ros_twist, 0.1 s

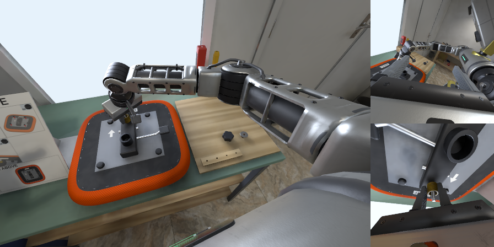R 530 47 118, 30 17 -94, -49 87 0, 26. L 277 279 416, 21 -98 -7, -96 -22 17, 110. Base. Head -21 50. Camera 112 -28 517, 60 -23 -77, -36 -93 0

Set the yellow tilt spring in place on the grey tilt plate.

right_twist: {linear: {x: 0.000, y: 0.000, z: 0.000}, angular: {x: 0.00, y: 0.00, z: 0.00}}
right_gripper: {position: 0.048}
left_twist: {linear: {x: 0.000, y: 0.000, z: 0.000}, angular: {x: 0.00, y: 0.00, z: 0.00}}
left_gripper: {position: 0.110}
cmd_vel: {linear: {x: 0.000, y: 0.000}, angular: {z: 0.00}}
head: {pan: 0.00, tilt: 0.00}
